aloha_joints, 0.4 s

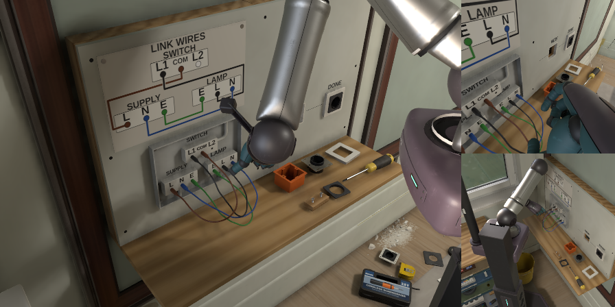R joints 24 58 42 119 84 -81 31, 460 -81 251, 50 -23 -83, -42 -91 0, 28, tips 16 17 107, 16 77 108, 7 43 74, -10 40 66, -21 39 60. Torso joints 957. Base. Camera 381 665 802, 11 -81 -57, -99 -14 0
[0.427, 1.013, 0.738, 2.080, 1.466, -1.421, 0.538, 0.29, 0.016, 0.017, 0.107, 0.016, 0.077, 0.108, 0.007, 0.043, 0.074, -0.010, 0.040, 0.066, -0.021, 0.039, 0.060, 0.957, 0.000, 0.000, 0.000]

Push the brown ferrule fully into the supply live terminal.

[0.429, 1.009, 0.740, 2.089, 1.466, -1.419, 0.541, 0.29, 0.016, 0.017, 0.107, 0.016, 0.077, 0.108, 0.006, 0.043, 0.074, -0.010, 0.040, 0.066, -0.021, 0.039, 0.060, 0.957, 0.000, 0.000, 0.000]
